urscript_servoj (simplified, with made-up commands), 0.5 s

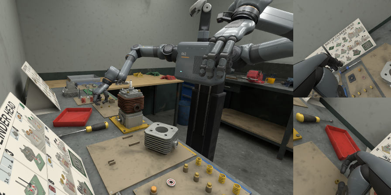R joints 42 88 -70 114 45 -35 58, 572 -340 22, -1 0 -100, 100 8 -1, 9, tips 17 28 107, 26 65 109, 6 43 74, -13 40 67. L joints 25 103 -4 118 91 -70 36, 540 371 326, 0 0 -100, -100 0 0, 96, tips 17 13 122, 29 -106 123, 6 -107 125, -18 -107 121. Torso joints 669. Base. Camera 976 585 379, -62 -73 -29, -77 64 4
right: servoj([0.7409, 1.5383, -1.2166, 1.9864, 0.7887, -0.6157, 1.0092])
right: rq_move(231)
right: set_thumb([0.017, 0.028, 0.107])
right: set_index([0.026, 0.065, 0.109])
right: set_middle([0.006, 0.043, 0.074])
right: set_ring([-0.013, 0.040, 0.067])
left: servoj([0.4314, 1.8049, -0.0782, 2.0570, 1.5819, -1.2189, 0.6247])
left: rq_move(0)
left: set_thumb([0.017, 0.013, 0.122])
left: set_index([0.029, -0.106, 0.123])
left: set_middle([0.006, -0.107, 0.125])
left: set_ring([-0.018, -0.107, 0.121])
set_torso([0.669])
set_base([0.000, 0.000, 0.0000])

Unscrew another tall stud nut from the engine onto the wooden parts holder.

right: servoj([0.9060, 1.7118, -1.1044, 2.1205, 1.1510, -0.7686, 0.8257])
right: set_thumb([0.018, 0.027, 0.107])
right: set_index([0.026, 0.064, 0.109])
right: set_ring([-0.013, 0.040, 0.066])
left: servoj([0.4295, 1.8062, -0.0766, 2.0572, 1.5829, -1.2178, 0.6247])
set_base([0.000, 0.000, 0.0001])
